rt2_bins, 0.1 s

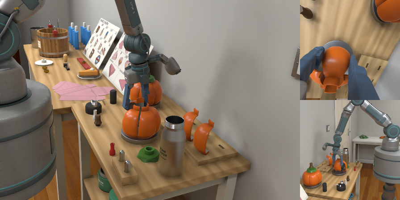R 531 158 118, 15 1 -99, 99 6 15, 67. Base. Camera 129 -902 622, 34 85 -40, 93 -35 5

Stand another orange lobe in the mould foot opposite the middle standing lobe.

0 128 130 127 128 128 128 92 128 128 128
